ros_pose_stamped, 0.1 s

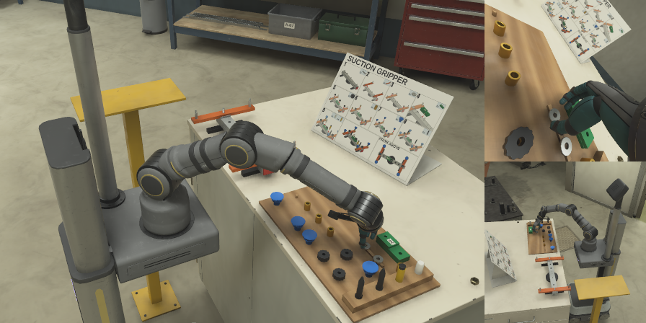R 509 -297 943, 0 0 -100, 86 51 0, 33, tips 12 16 105, 20 63 106, 5 62 105. Base. Camera -215 -1050 1885, 35 74 -57, 90 -43 1
pose: {position: {x: 0.5089, y: -0.2969, z: 0.9427}, orientation: {x: 0.496, y: 0.868, z: 0.002, w: 0.000}}
gripper: {position: 0.0331}
thumb: {thumb_x: 0.0125, thumb_y: 0.0164, thumb_z: 0.1047}
index: {index_x: 0.0196, index_y: 0.0626, index_z: 0.1057}
middle: {middle_x: 0.0050, middle_y: 0.0618, middle_z: 0.1052}
base: {forward: 0.0000, left: 0.0000, turn_left: 0.000}

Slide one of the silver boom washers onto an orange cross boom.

pose: {position: {x: 0.5087, y: -0.2969, z: 0.9324}, orientation: {x: 0.496, y: 0.868, z: 0.002, w: 0.000}}
gripper: {position: 0.0333}
thumb: {thumb_x: 0.0123, thumb_y: 0.0162, thumb_z: 0.1047}
index: {index_x: 0.0196, index_y: 0.0625, index_z: 0.1057}
